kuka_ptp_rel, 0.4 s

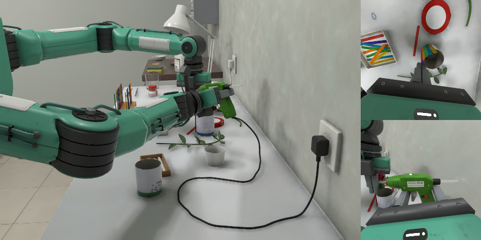R joints 75 4 -91 75 157 25 79, 734 241 182, 68 74 -3, 69 -62 37, 55. L joints 92 54 -96 85 92 -86 -82, 653 394 104, 0 -1 -100, 93 -37 0, 1. Torso joints 525. Base. Camera 636 -801 438, -3 95 -30, 100 2 -4

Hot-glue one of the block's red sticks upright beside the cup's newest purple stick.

L: PTP_REL {A1 -0.58, A2 -0.37, A3 0.21, A4 -0.60, A5 -0.40, A6 0.29, A7 7.22}
L: GRIP(0.4)
